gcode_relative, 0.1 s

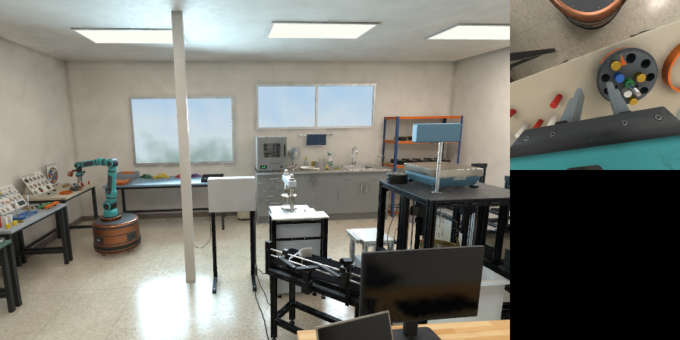R 435 -247 113, 0 0 -100, 36 93 0, 42. Base. Camera -508 4426 897, -33 -93 -16, -94 33 -1

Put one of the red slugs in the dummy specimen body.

G91 G1 X0.5 Y-21.8 Z1.0 A-0.1 B0.0 C-4.0 S42.3
